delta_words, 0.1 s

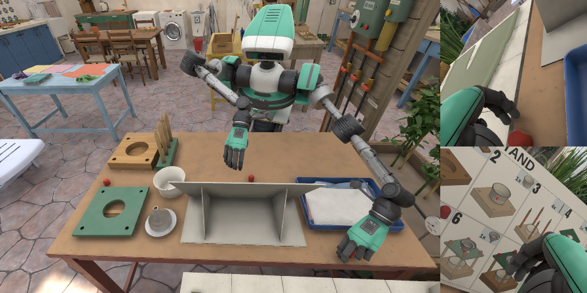R 54 547 559, -5 98 -20, -25 -21 -95, 23, tips 15 28 125, 21 66 125, 4 66 125, -13 66 122, -28 68 110. L 380 675 291, -1 98 -18, 87 10 48, 53, tips 15 -12 124, 24 -81 125, 6 -81 125, -10 -40 66, -21 -39 60. Base. Camera 696, -2 63 77, 100 3 0

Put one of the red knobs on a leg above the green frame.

R right 0t500500500i500500500m500500500r500499500l500500500 L right 0 close 11t500494500i500505500m500505500r500500499l500500500 B500500500
